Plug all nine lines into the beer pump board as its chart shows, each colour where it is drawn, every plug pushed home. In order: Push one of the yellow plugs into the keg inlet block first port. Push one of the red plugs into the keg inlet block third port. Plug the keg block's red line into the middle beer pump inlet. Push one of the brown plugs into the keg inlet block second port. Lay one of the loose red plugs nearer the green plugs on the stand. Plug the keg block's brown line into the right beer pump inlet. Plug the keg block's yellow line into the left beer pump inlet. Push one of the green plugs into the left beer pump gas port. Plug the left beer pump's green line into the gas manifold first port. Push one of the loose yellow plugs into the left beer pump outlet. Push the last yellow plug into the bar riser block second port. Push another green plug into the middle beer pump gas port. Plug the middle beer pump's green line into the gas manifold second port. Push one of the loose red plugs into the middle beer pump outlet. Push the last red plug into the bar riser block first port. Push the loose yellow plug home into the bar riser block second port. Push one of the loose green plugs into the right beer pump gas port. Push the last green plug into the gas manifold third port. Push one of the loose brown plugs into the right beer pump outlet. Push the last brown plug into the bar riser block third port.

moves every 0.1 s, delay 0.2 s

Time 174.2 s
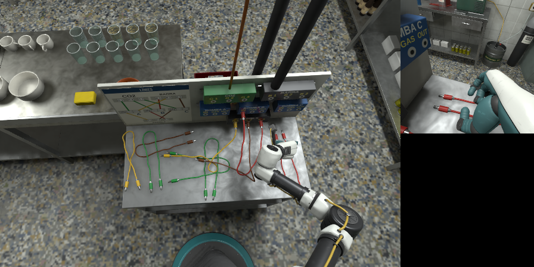C569 R594763336510586551599487502013t517527606i517567607m506544575r490540566l478539560e609703248

R512538514496494506500
R498539525495495514500
R489534526496496515500
R484525523497497512500
R482517518497498508500
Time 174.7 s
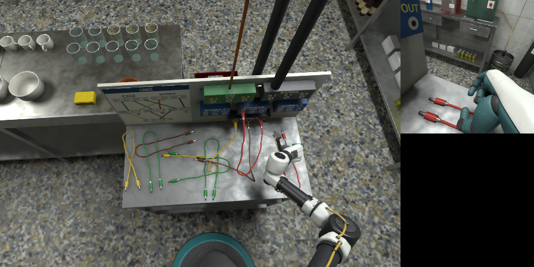C569 R599779341500588548599493513013t517527606i517567607m506544575r490540566l478539560e604715243

R487509511
R493502504500500502500
hold
hold
hold
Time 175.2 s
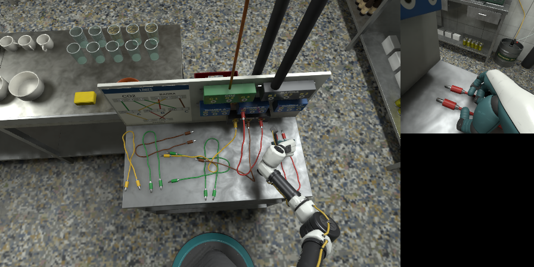C569 R595784346493589546599501515013t517527606i517567607m506544575r490540566l478539560e596721245

hold
R499498500
R498498501
hold
hold
hold
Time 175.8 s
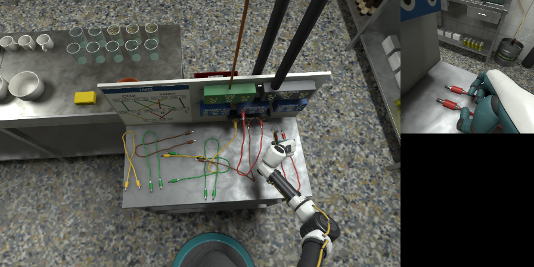C569 R594784347493588546599501515013t517527606i517567607m506544575r490540566l478539560e596721245

R496503506
R493507512500499499500
R490510516
R491511516
R493512510501499500500
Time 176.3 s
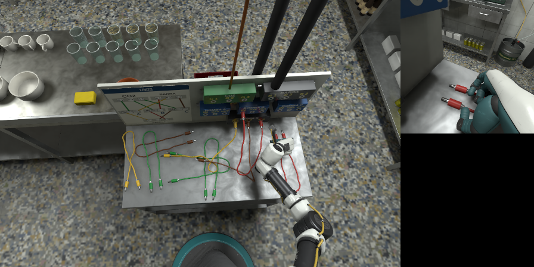C569 R593787350493589546599500515013t517527606i517567607m506544575r490540566l478539560e589726247

R496513503
R498510499
R498506498
hold
hold
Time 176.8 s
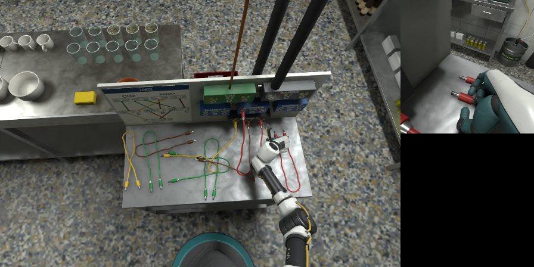C569 R591792353492588546599500516013t517527606i517567607m506544574r490540566l478539560e581729249

R497500499
R494501499
R492501498m500500501
R492501498
R495500499
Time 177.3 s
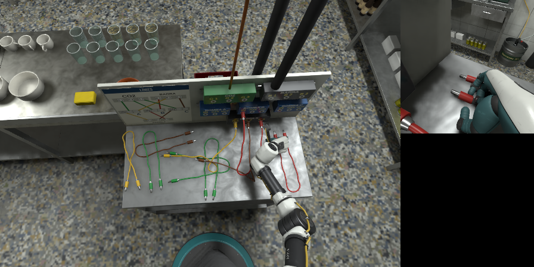C569 R589793353492588546599500516012t518528606i517567607m506544574r490540566l478539560e580730249

R498499499
R500499499t499499501
Ri500499501
Rr500501500
Rm499500501
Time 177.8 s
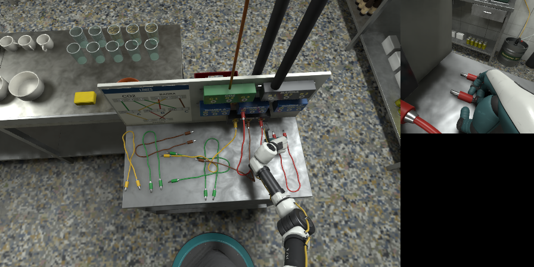C569 R589793353492588546599500517013t518528606i517567608m506544574r490540566l478539560e580730249

Rt499499500
hold
R501500500m500500501
R504502500500499500500
R505503501t500505500
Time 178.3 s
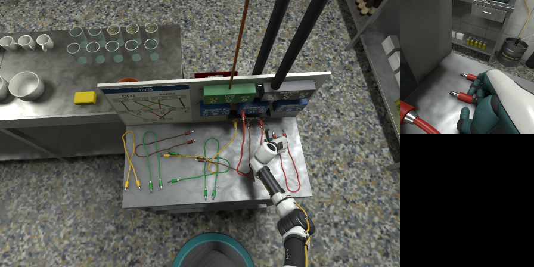C569 R589792353492588546599500517013t517527606i517566608m506543574r490541566l478539560e580730249

R504503500
R502503499499500500500m501500500
hold
Rt500502500i500501500
Rt500498500i500499500
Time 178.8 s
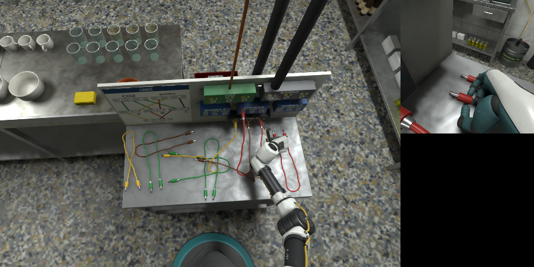C569 R590793353492588546598500518008t518531606i518565608m507543574r490541566l478539560e580729249

Rt500506497i501492497m500501499r500500499l501501498
Rt501514493i503484492m500500497r500500497
Rt502521489i504480488m500500497l501500497
Rt502519490i504482490m500500497r500500497l501500497
Rt502519490m500500497r500500497
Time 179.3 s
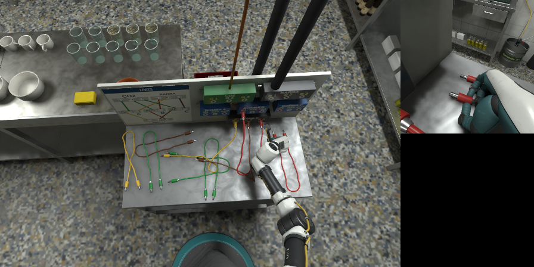C569 R590793353492589546598500518001t519535604i519559605m507543571r490541564l479539558e580729249

Rt502519490i504482491m500500497r500500497l500500498
Rt502519489i504481490m500500497r500500497l500500498
R500501499m500500497l500500498
Rm500500497r500501497l500501498
hold
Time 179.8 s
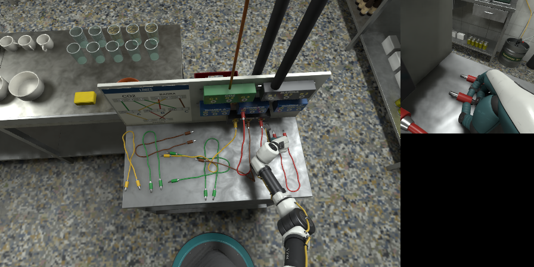C569 R590793353492588546598500518001t519536605i518560606m507543566r490540559l479540554e580729249

Ri504481489m500501498r500501498l500501498
hold
hold
Rm500501499r499501499l500501499
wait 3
R504486499500500498500
R508470498500498496500
R512455495500494489500t502518489i504482489r500501499
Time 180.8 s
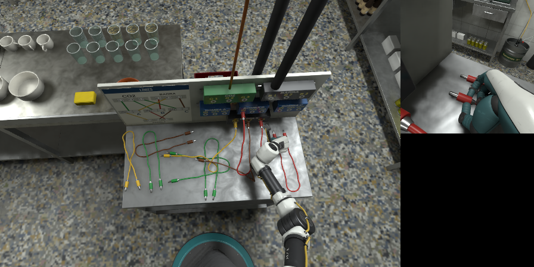C569 R591792353492589546598499518002t519536605i518560606m507545562r490542556l478542551e581729249

R512452489499490482500
R509454485499487477500t502519488i504481488r500501500
R503459482499486475500
R492463479501485474500
R481463475502485474500
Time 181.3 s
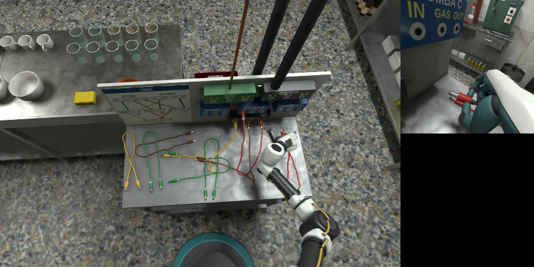C569 R596772348511588545590472533002t519536605i519560606m507545562r490543556l478542551e599719245

R470460469504485475500
R465455462505487476500
R467454455503491478500
R472454450499495478500
R477459446492497479500
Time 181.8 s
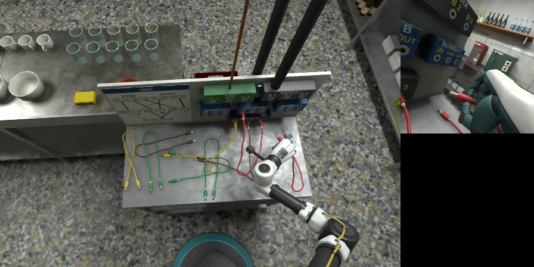C569 R584749330536575555559436548002t519536605i519560606m507545562r490543556l478542551e608713239

R477467445487496482500
R471484452484490491500
R463502463484483501500
R457515473485478509500
R455522479487477514500
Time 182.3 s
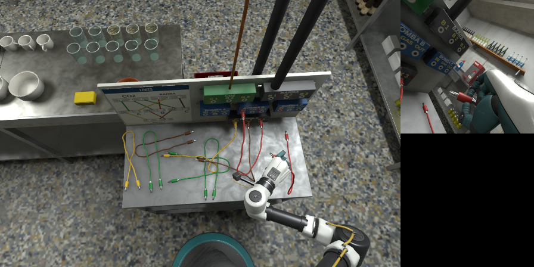C569 R572740309543577547539437567002t519536605i519560606m507545562r490543556l478542551e613710234

R454525482488478518500
R453528482488479520500
R455531482488479520500
R458535481487479519500
R463540482485479518500
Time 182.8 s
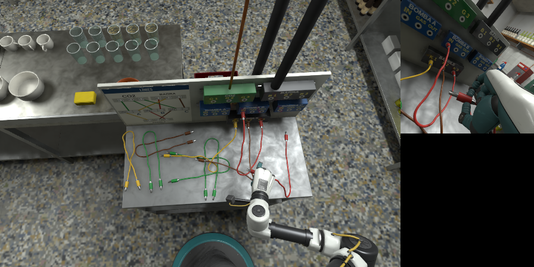C569 R551753299503592539524461589002t519536605i519560606m507545562r490543556l478542551e617709227

R469545483483480517500
R481551485482481515500
R492554487483483513500
R502554490486487510500
R507550493489491508500
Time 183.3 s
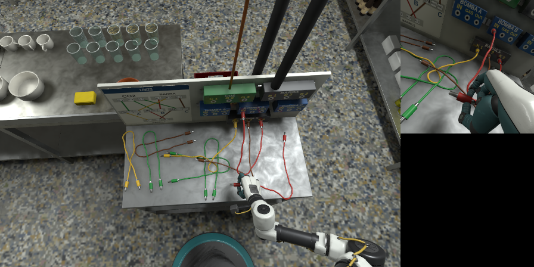C569 R538775290471595510500490599002t519536605i519560606m507545562r490543556l478542551e619705225

R505539495493494506500
R501528496
R498515498499499502500
Rt502518490i504482489
Rt501513493i503485492m500500499r500500499
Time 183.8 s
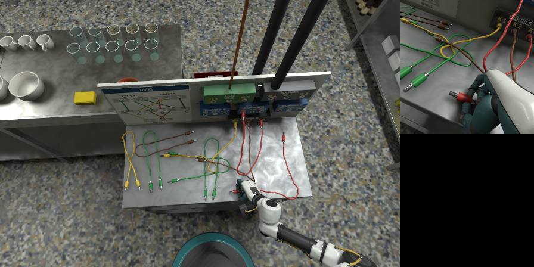C569 R540792287462593497491500600002t519536605i519560606m507545562r490543556l478542551e615716214

Rt500509495i502489495r500501498l500501499
Rt500507496i502491496r500501499
hold
Rm500500501r500500501l501499501
R498500500
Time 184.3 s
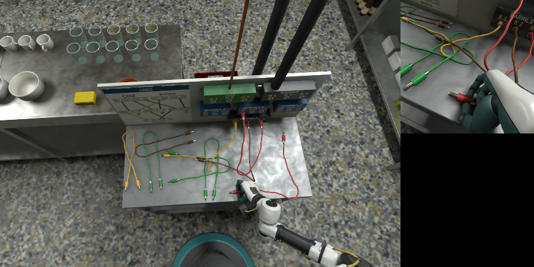C569 R540792287462593496491500600003t518535605i519560607m507545561r490544555l478543550e615716214

hold
hold
hold
R497500501t500504498i500495498
R495499502500499500500t500501500i500499500
R496491503t500498500i500502500
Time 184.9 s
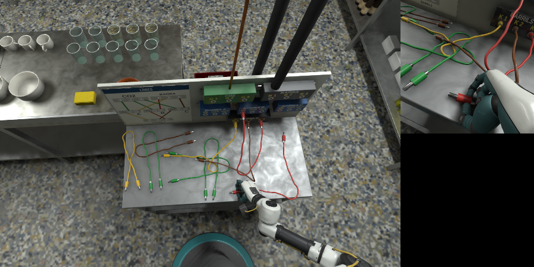C569 R540793287462593496491500600003t518534605i519560607m507545562r490544556l478542551e614717214

R498482502t500496501i500504500
R499479501500500499500t500494501i500505500m500499503r500499502l500499501
R498483500i499505500m500499506r500498505l501498505
R498486500t499497500i499503500m500500506r500499503l500499504
R498486500i499501500m499500506r500498505l501498504
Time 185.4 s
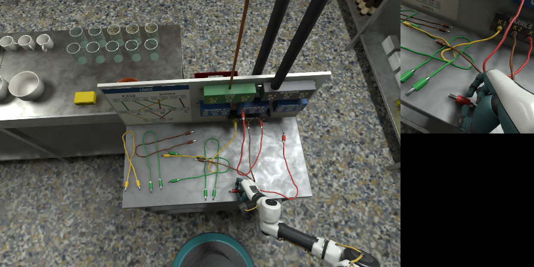C569 R540787288463593496490500599011t518529607i518565607m507544564r490543557l478541551e618709221

R500486501m499500505r500500503l500499504
R502486502500501499500m500499504r500501503l501499504
R499488500500500500500m500500502r500500502e494445559
R495492498m500500502e491462544
Rr500499501e494484520
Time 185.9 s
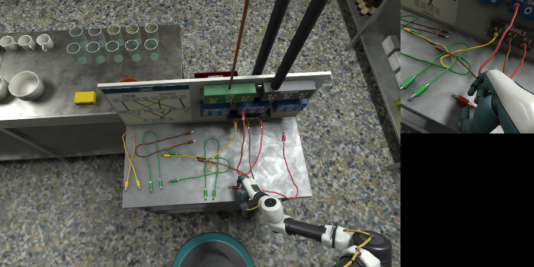C569 R540781288464593497491500600013t517527606i517567607m506544573r490542563l479539558e620689240

Rr500499501
R498499499
Rr500499501
hold
R498499501r500500501
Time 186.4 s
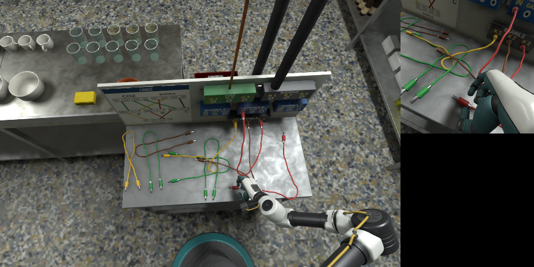C569 R539779287463593496490500600013t517527606i517567607m506544574r490540565l479539559e618685245

R498498503501501500500
R498496508503502500500
R498493513505504501500
R499490518506507501500
R500488522507509501500
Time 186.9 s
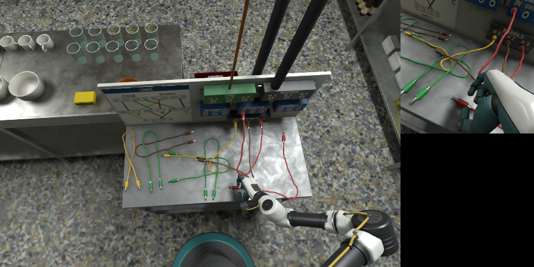C569 R539779290462593499492498600013t517527606i517567607m506544574r490540566l479539559e619687244

R500486526509511500500
R501486528509512500500
R501485527509514501500
R501486526507515501500
R499488524506516501500
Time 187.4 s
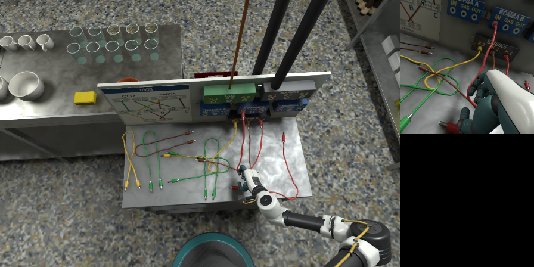C569 R540773302462591517508485598013t517527606i517567607m506544574r490540566l479539559e619698236

R496490521503516501500
R492493517500515501500
R487495512498514502500
R481497507495512503500
R474499503493510504500
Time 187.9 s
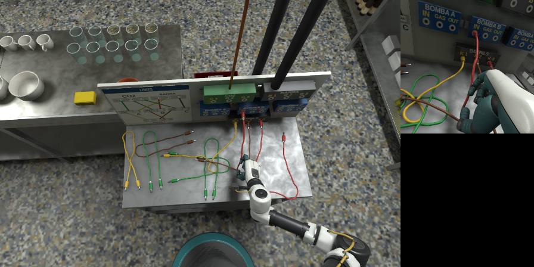C569 R539768313467589531533480592013t517527606i517567607m506544574r490540566l479539559e608721226

R467499500491507505500
R461499496489504505500
R456496494488501506500
R453494492489498506500
R453492490490496506500
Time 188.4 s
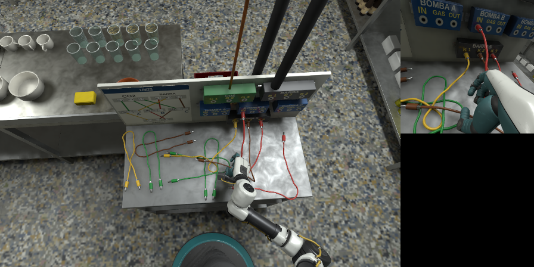C569 R525768313464590523546496589013t517527606i517567607m506544574r490540566l479539559e583740222

R454490489490494506500
R458488489492493505500
R463488490493493505500
R469489491495494504500
R477490493496496503500
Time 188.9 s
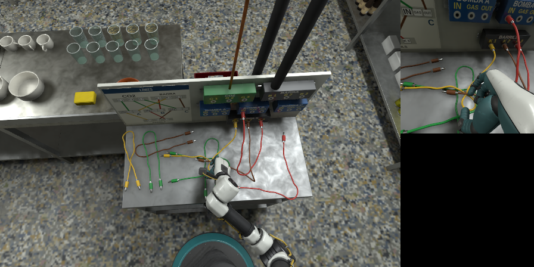C569 R503764308454589505538515591013t517527606i517567607m506544574r490540566l479539559e561747223

R485493495498497502500
R493496497
hold
hold
hold
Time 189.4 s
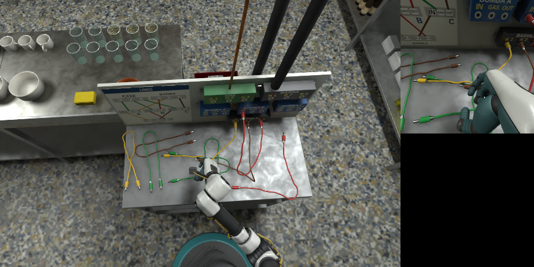C569 R494761305450587498532521592013t517527606i517567607m506544574r490540566l479539559e554748223

hold
hold
hold
R500498499
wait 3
R499499499 B500500497
B500500486
B500500468
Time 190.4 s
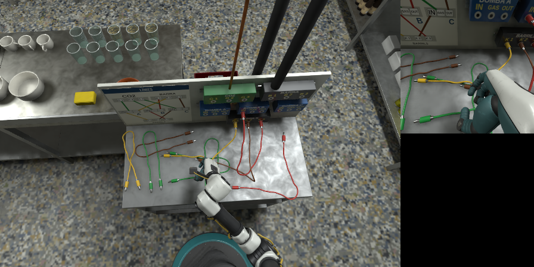C569 R495761305450587498532521592013t517527606i517567607m506544574r490540566l479539559e555748223

B500501454
B500501448
B500500454
B500500469
hold
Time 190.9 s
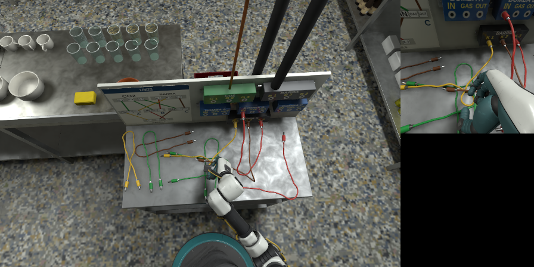C569 R513761307450587505545521587013t517527606i517567607m506544574r490540566l479539559e562748217

hold
hold
hold
hold
hold
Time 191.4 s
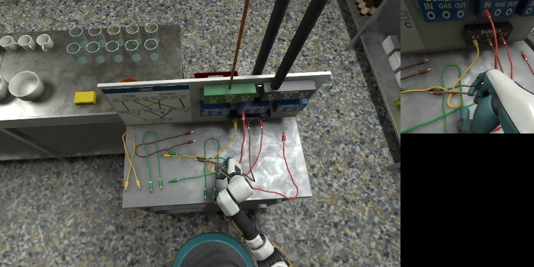C569 R518761307451587506548521585013t517527606i517567607m506544574r490540566l479539559e563748216

R492504511505495499500
R483510524509489498500
R475519533512483496500
R473524535512482495500
R476531529510484495500
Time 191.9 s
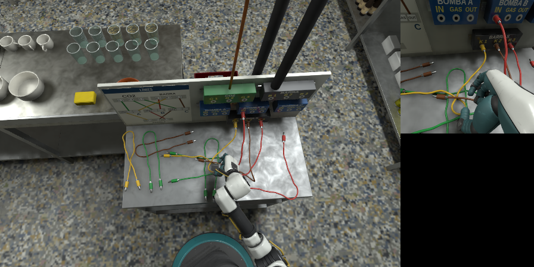C569 R513765314452587508537511592013t517527606i517567607m506544574r490540566l479539559e559748218

R482534520507488498500
R490535509504493499500
R496531502
R498519499
hold
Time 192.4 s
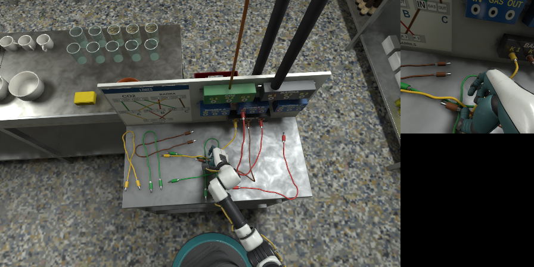C569 R505783323454589509520501598013t517527606i517567607m506544574r490540566l479539559e554747221

hold
hold
R487505497501502500500
R476511496501504501500
R478515496500504501500
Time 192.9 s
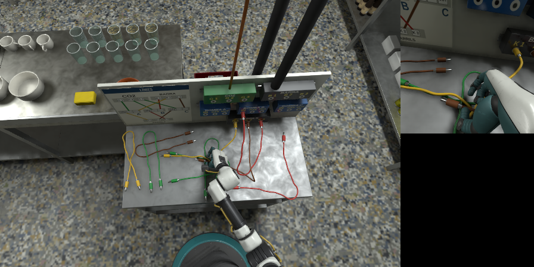C569 R504784323454588510521500598013t517527606i517567607m506544574r490540566l479539559e552747220

R490514498
R499511498
R500508497
R499507495i500500501l500501501
R499506493
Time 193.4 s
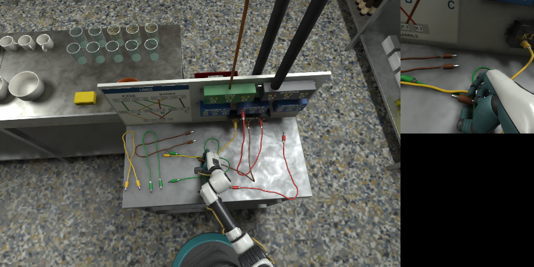C569 R499789323454588512524499597013t517527606i518566606m506544574r490540566l479539559e546747219

R498508490i499500502
R497510487
R496511483
R496511482
R497510486i500497501l500499500
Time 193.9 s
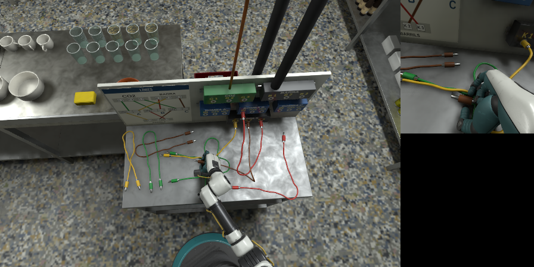C569 R498790320454588513524498597014t517527606i517569608m506544574r490540566l479540560e546748215

R498509492i500496501
Ri500495501
Ri500494500l500500499
Ri500494500
hold
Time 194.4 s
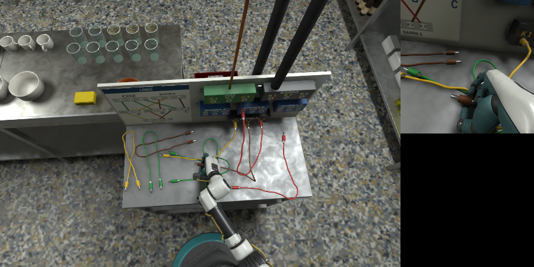C569 R497790318454588513524498597015t517527606i517569609m506544574r490540566l479539560e546748214

Ri500494499
Rr499500500
Ri500494499
hold
Ri500495500l501500500
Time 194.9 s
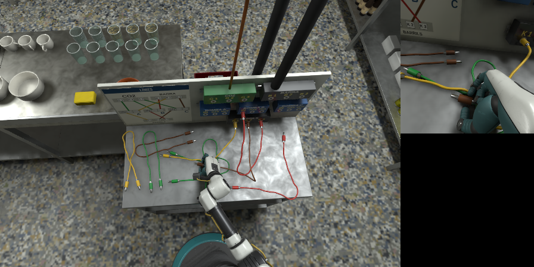C569 R497790318454588513524498597013t517527606i517567608m506544574r490540566l479539559e546748214

hold
R500505497498500500500
R500500499498499500500r501500500
R500498498498498500500i500498500
R499498496
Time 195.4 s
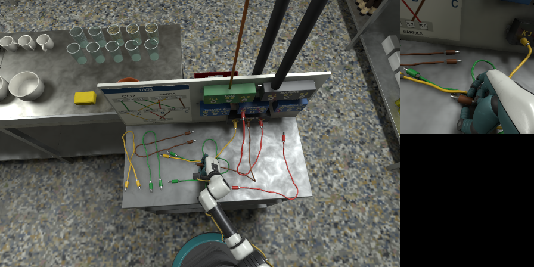C569 R497790318454588512523499597011t517527606i518563607m506544574r490540566l479539559e546748214

R498500492i499501500
R498501489i499501500
R497503488i499501500
R497504489i499501500
R498505492i499501500l500500501
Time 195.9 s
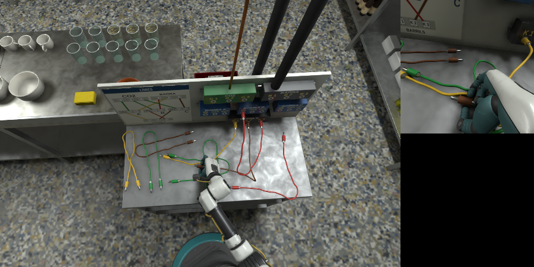C569 R497790315454588511522500598012t517527606i517565608m506544574r490540566l479539559e546749212

R499505495
R500505498i499500500
R500504498
Rr499500500
hold
